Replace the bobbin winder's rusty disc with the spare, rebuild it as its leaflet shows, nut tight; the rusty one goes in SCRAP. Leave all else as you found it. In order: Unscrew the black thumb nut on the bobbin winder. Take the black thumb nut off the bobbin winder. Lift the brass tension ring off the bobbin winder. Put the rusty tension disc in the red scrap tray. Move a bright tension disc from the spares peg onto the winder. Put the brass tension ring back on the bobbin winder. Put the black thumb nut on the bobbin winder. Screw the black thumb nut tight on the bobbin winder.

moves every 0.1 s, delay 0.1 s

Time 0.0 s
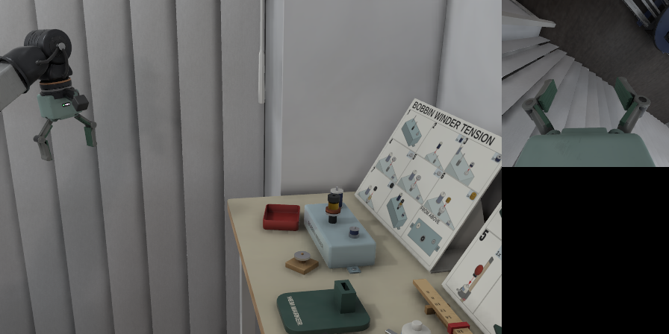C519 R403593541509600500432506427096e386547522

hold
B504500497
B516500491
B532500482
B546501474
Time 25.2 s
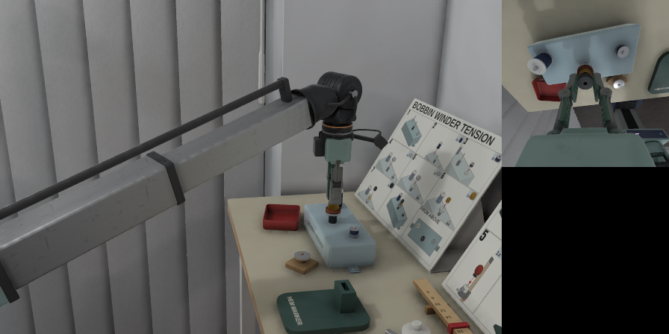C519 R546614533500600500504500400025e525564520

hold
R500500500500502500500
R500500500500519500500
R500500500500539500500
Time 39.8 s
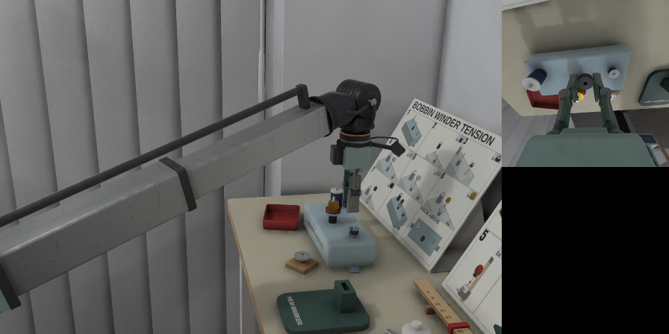C519 R555619530500600500508500400025e534568517

R501517499
R500510500
R500505500
R500502500500501500515
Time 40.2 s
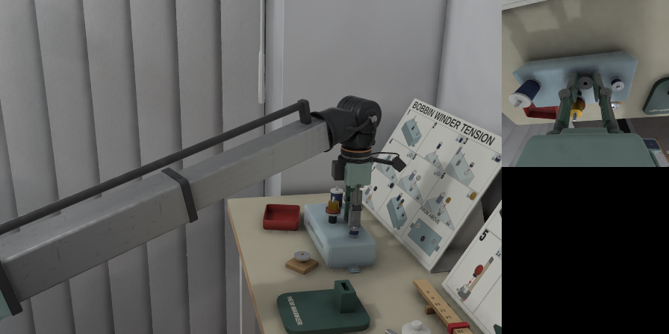C519 R556627529500600500507500400025e535575516

hold
hold
hold
hold
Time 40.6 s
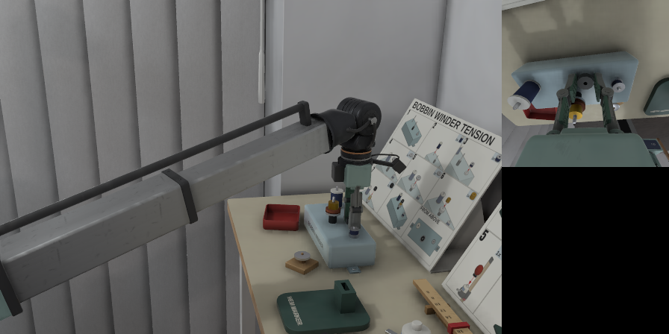C519 R556627529500600500507500400038e535575516

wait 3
R500493500
R500487500500499499500
R500483500501497495500
R500484500503495490497
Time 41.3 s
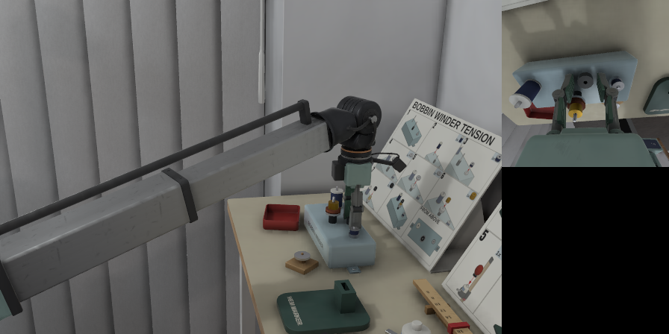C519 R556626529500600500507500400040e535574516

R498485501504494484500
R496483502505492479496
R493480503505492477500
R490477504505491476500
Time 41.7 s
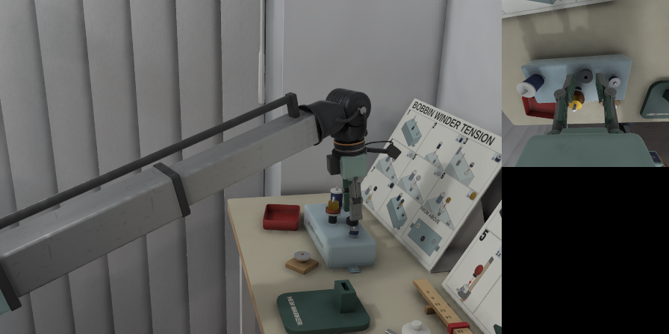C519 R555621530514599504512502401036e527570514

R487477504505491475500
R484478505505491475500
R482480506505491475500
R481483507505491476500
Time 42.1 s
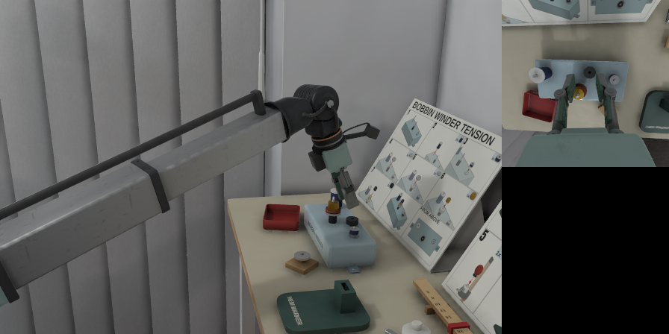C519 R552614531538592511522502403036e511568511

R483489506505491477500
R485496505505492480500
R490505503503495486500
R494513502502497492500
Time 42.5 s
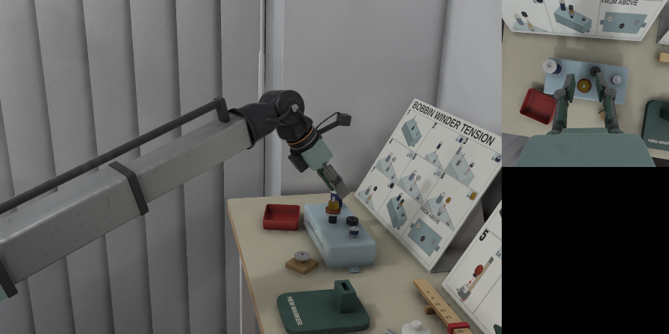C519 R547610533557580520532501405036e495571507

R498518501
R500520500
R500516500
R500511500
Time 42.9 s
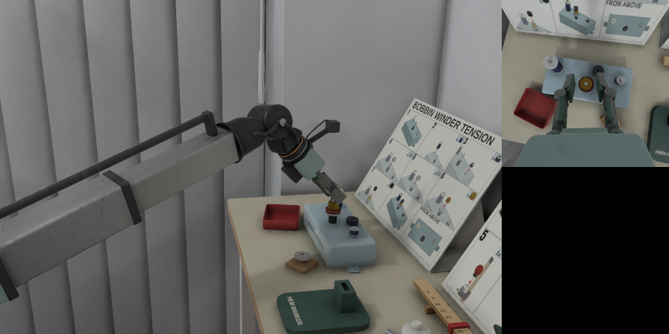C519 R545614533562575523534500406036e490578506

hold
hold
R500501500
hold
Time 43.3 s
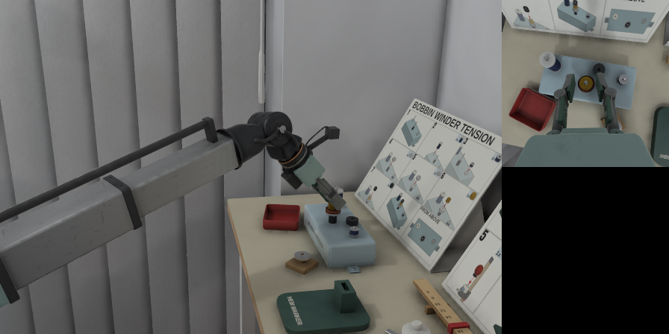C519 R545617533562575523534500406036e490580506

hold
R500500500500500500464
hold
hold
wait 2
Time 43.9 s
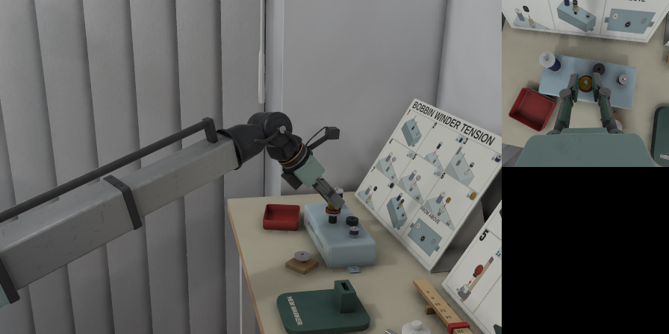C519 R545617533562575523534500406022e490580506

hold
R500497500
R500490500
R500482500
R500475500
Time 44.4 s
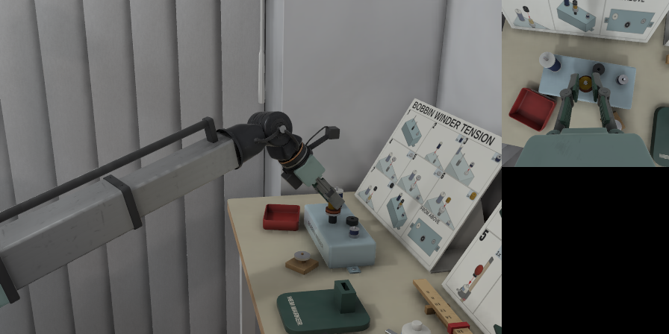C519 R545616533562575523534500406021e490579506

R497475506
R492479517500499500500
R487493529500497500500
R484514537500496500500
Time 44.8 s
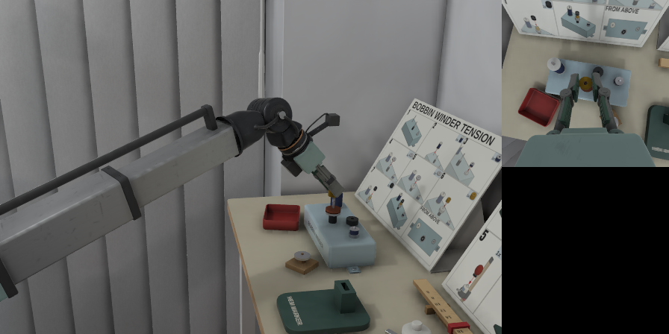C519 R544609534562575523535500406021e490573507

R485534535500496500500
R489545526500496500500
R494543515
R497534506
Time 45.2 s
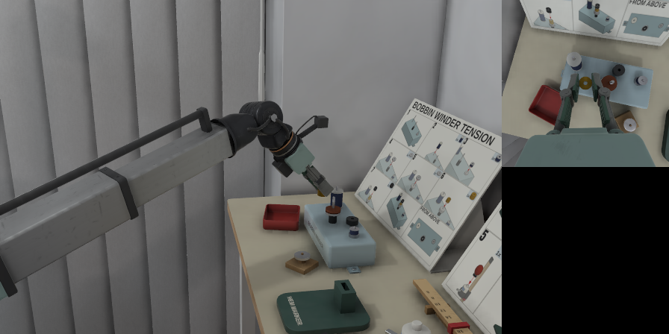C519 R540616545561575525538500408021e487579515

R498523503
R499514501
hold
R500503500
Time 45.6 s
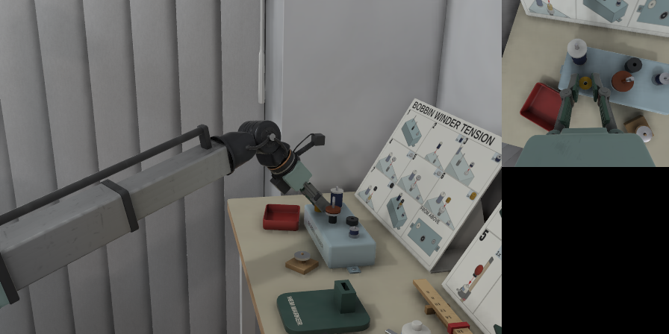C519 R539625546561575526539500408021e486587516

R500502500500500500514
hold
hold
hold
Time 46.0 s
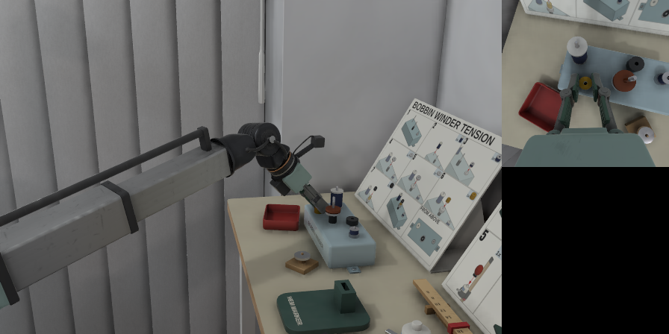C519 R539626546561575526539500408023e486588516

hold
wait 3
R500494500
R500487499500500500504
R500477499
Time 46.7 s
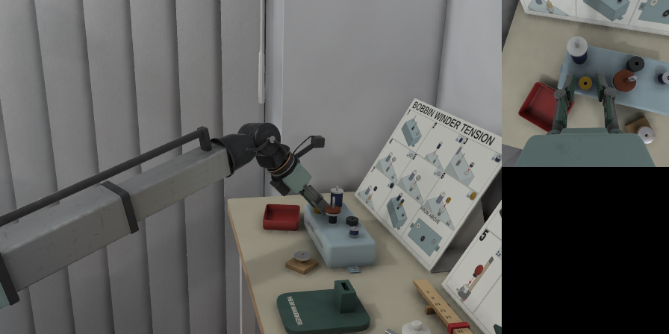C519 R539625546561575526539500408035e486588516

R501469498500501500509
R502458496500502500500
R504452491500503500500
R510456479500503500500
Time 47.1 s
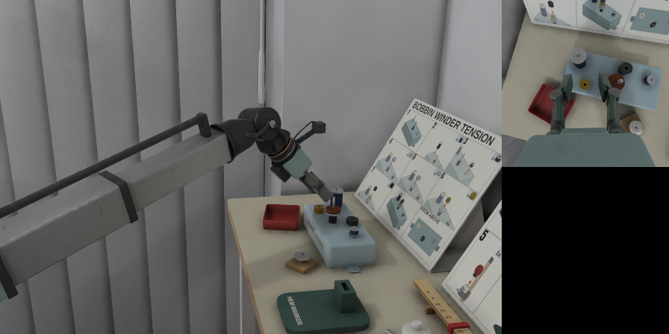C519 R540616546561575525539500408045e486580516

R514468468500503500500
R516491465500503500500
R514511468
R510524478500502500500
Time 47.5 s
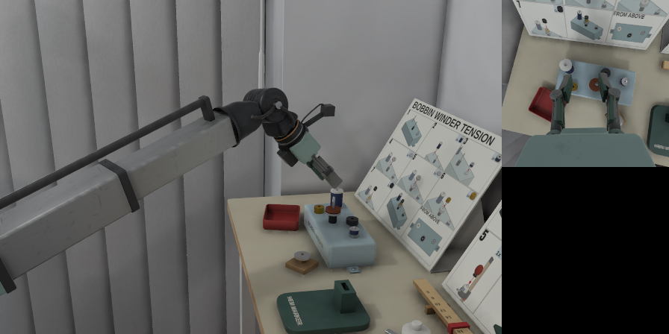C519 R543606537562575524536500407045e489570510

R506528488
R503527495
R501526498
R500521500
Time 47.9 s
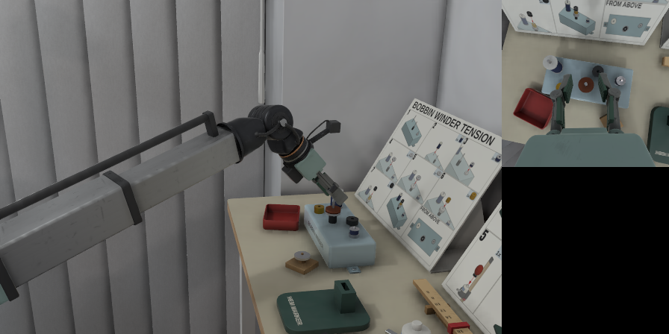C519 R545615533562575523534500406045e491577506

R500514500
hold
hold
hold
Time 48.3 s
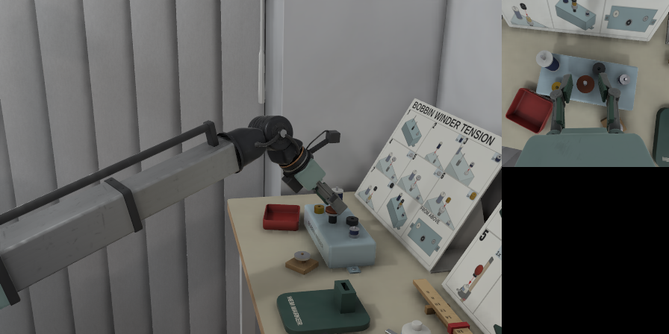C519 R545619533562575523534500406045e491582506

hold
R500500500500500500460
R500500500500500500460
R500500500500500500460
R500500500500500500468
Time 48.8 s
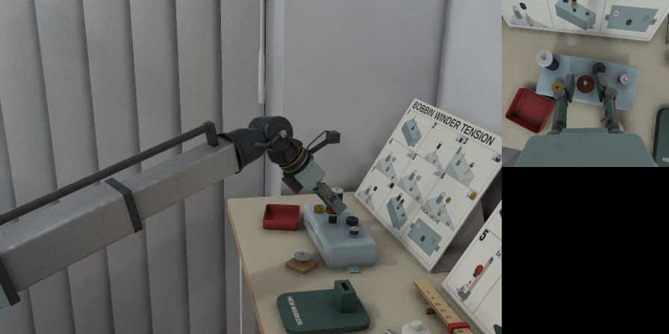C519 R545619533562575523534500406031e491582506

R500499500
R500492500
R500484500
R500474500
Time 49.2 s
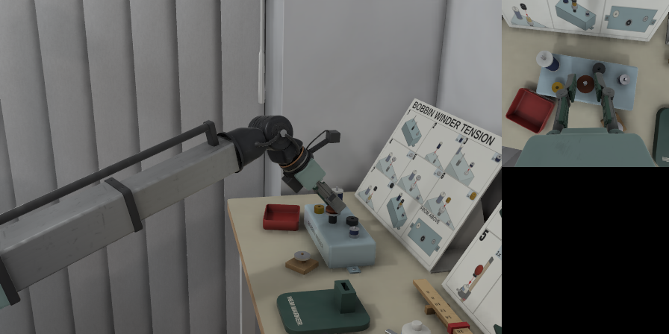C519 R545618533562575523534500406031e491582506

R498469501
R491474509500501500500
R483484519500502500500
R471501533500503500500
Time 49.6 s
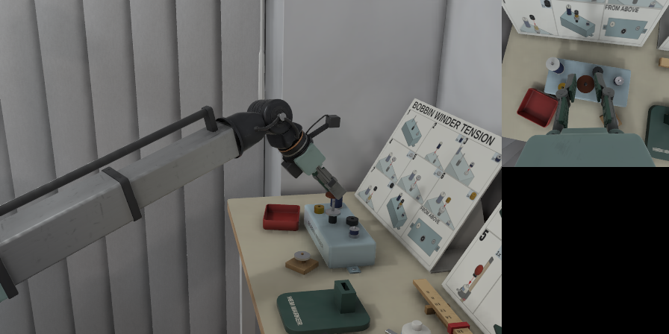C519 R544610534562575523534500406031e490574506

R464515542500504500500
R458527548500505500500
R457534550500505500500
R458539549500505500500
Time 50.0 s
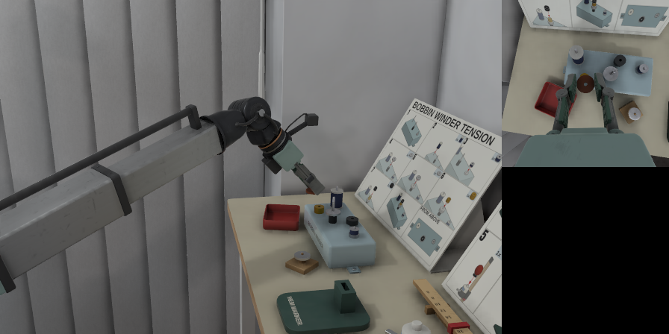C519 R534614546563575520530500405031e481576517

R460541546500505500500
R466539539500504500500
R474534529500504500500
R484523518
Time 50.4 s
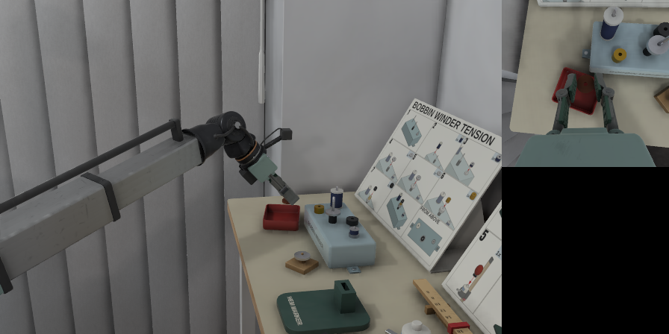C519 R522626560564575516525500403031e470587531

hold
hold
hold
R500501500
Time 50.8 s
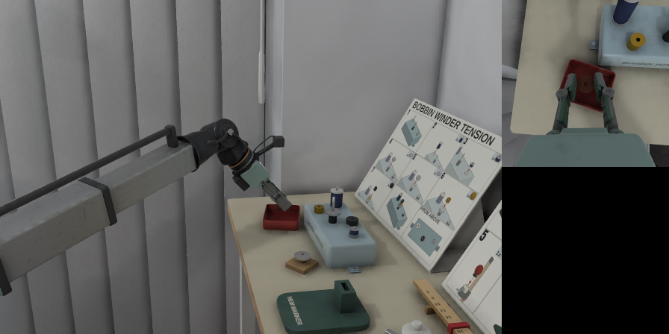C519 R519631563565575515523500403031e466592536

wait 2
R500500500
R500504500
R500511499
R500518498
R500522498
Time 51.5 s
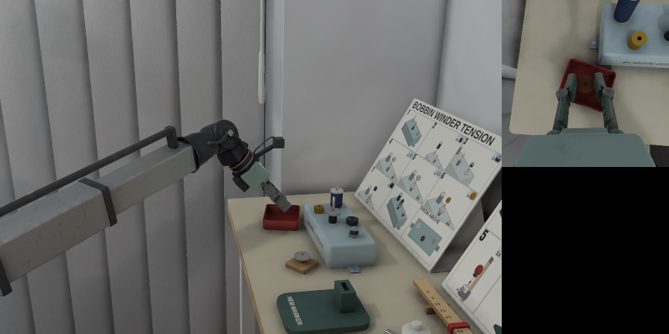C519 R519632563564575515523500403031e466593536

R500520499
R500515500
hold
hold
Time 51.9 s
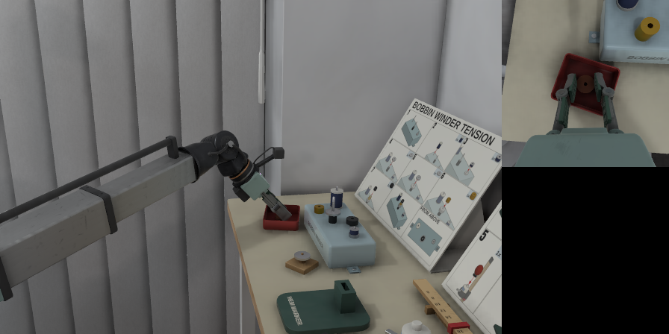C519 R519638563564575515523500403031e466598535

R500502500500500500510
R500501500500500500506
hold
hold
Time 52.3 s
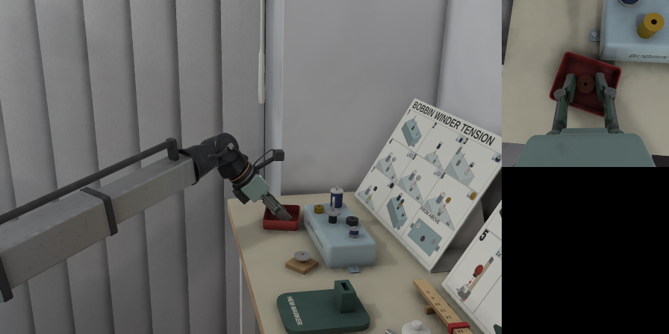C519 R519639563564575515523500403041e466599535

hold
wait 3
R500495500
R500491500
R500485500
